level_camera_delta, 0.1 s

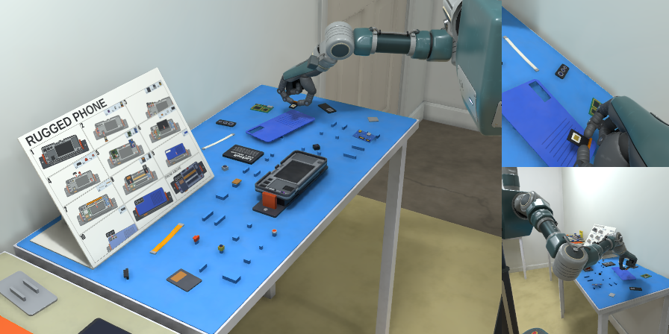R 93 748 1605, -4 100 2, -85 -4 52, 5, tips 18 33 107, 18 59 108, 7 45 63, -10 42 56, -22 42 51. Base. Camera 799, -2 50 86, 100 3 0

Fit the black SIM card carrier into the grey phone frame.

R501499475499464501495t501504497i501493497m500499500r500499501l501500501 B500500500
